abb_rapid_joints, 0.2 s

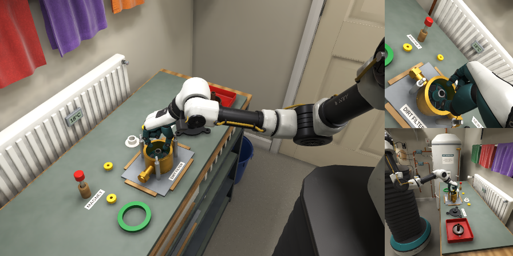R joints 2 30 102 24 -65 13, 470 -384 112, 3 2 -100, 100 -9 3, 17, tips 15 24 124, 15 69 126, 7 44 71, -10 40 62, -22 39 56. Torso joints 447. Base. Camera 336 234 756, 3 -74 -67, -100 -6 2
MoveAbsJ [2.3,29.9,102.4,23.7,-64.6,12.6], vmax, fine, tool0;
g_MoveTo 17.3;
Set_thumb [15.2,24.4,124.3];
Set_index [15.3,69.2,125.7];
Set_middle [6.7,44.0,70.9];
Set_ring [-9.9,40.0,61.6];
Set_little [-21.5,39.1,55.7];
Set_torso [447.1];
Set_base [0.0,0.0,0.0];

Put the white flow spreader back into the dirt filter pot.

MoveAbsJ [2.4,29.9,102.3,23.7,-64.7,12.6], vmax, fine, tool0;
g_MoveTo 17.5;
Set_thumb [14.9,24.0,124.3];
Set_index [15.3,69.3,125.7];
Set_middle [5.7,43.7,73.7];
Set_ring [-9.9,39.9,64.6];
Set_little [-21.4,39.1,57.3];
Set_base [0.0,-0.2,0.0];
